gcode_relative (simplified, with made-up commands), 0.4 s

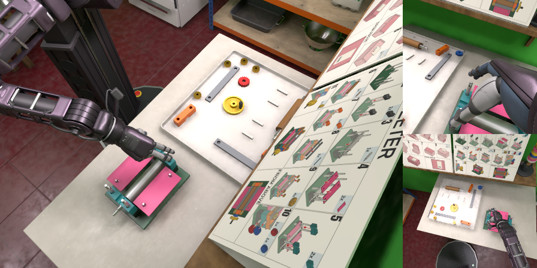R 303 -452 153, 24 38 -89, 84 -54 0, 81, tips 13 -10 103, 20 85 106, 4 89 106, -8 36 47, -18 35 43. Base. Camera 489 -757 802, -10 47 -88, 99 13 -4

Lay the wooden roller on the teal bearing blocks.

G91 G1 X-0.3 Y-0.2 Z2.9 A0.0 B0.0 C0.0 S80.1
M100 (thumb) -0.2 -1.4 0.3
M100 (middle) 1.0 1.0 0.0
M100 (ring) 0.1 -2.2 6.1
M100 (little) 0.6 -1.3 4.8
